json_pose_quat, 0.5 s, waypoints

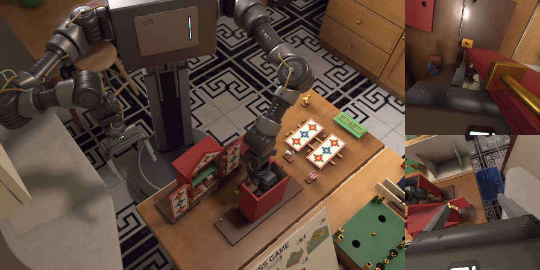R 542 -205 341, 67 24 -71, 34 -94 0, 110. L 598 227 64, 19 15 -97, 90 37 23, 30. Base. Camera 1151 -151 1314, -56 15 -82, 27 96 -1
{"right": {"position": [0.542, -0.205, 0.341], "rotation": [0.067, -0.910, -0.160, -0.377], "gripper": 0.110}, "left": {"position": [0.598, 0.227, 0.064], "rotation": [0.040, 0.550, 0.826, 0.115], "gripper": 0.030}, "base": [0.000, 0.000, 0.000]}

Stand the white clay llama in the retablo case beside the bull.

{"right": {"rotation": [0.066, -0.910, -0.160, -0.378]}, "left": {"position": [0.591, 0.223, 0.094], "rotation": [0.039, 0.549, 0.826, 0.116]}, "base": [0.000, 0.000, 0.001]}
